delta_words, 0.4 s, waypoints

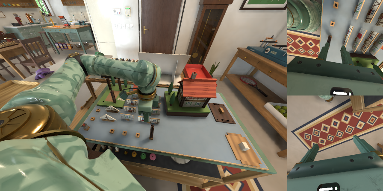R 477 295 -273, 1 100 0, 35 0 94, 110. L 15 359 264, 3 100 0, 16 -1 99, 38. Base. Head 39 42. Camera 539, 0 67 74, 100 0 0

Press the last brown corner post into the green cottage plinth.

R right 0 tipaway 0 L right 27 down 9 near 28 tipleft 1 B500500500
